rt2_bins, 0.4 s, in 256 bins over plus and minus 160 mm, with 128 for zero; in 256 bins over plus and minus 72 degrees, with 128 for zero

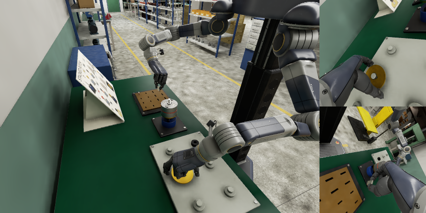R 475 -135 139, 21 11 -97, -46 89 0, 2, tips 15 35 124, 16 59 125, 7 45 62, -10 42 56, -22 41 51. L 548 310 22, -1 0 -100, -88 48 1, 92, tips 15 6 125, 24 -100 126, 6 -100 125, -10 -40 66, -21 -39 60. Base. Camera 745 612 564, -28 -77 -58, -94 35 -1

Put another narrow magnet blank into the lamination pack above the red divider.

0 117 198 144 128 128 149 255 129 130 128 128 127 128 128 128 128 128 128 128 128 128 128 128 128 128 128 128 128 12 128 128 128 128 128 128 128 128 128 128 128 128 128 128 128 128 128 128
